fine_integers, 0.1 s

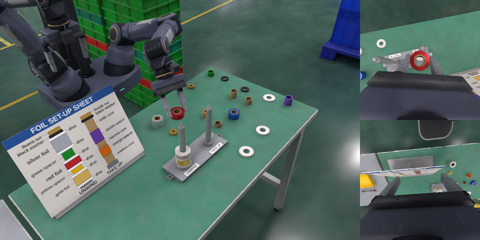R 372 -246 1214, 0 0 -100, 0 100 0, 110. L 682 -63 1044, 54 -17 -82, -31 -95 0, 50. Base. Camera 1282 -653 1699, -54 55 -64, 73 68 -4
37175,-24642,121449,-38,-31415,-11,11000,68226,-6317,104364,28793,-4513,8970,4974,0,0,0

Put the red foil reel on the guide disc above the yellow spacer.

37170,-24647,121448,-38,-31407,-25,11000,71000,-7793,104736,28413,-5360,8913,4365,-1,-19,-2
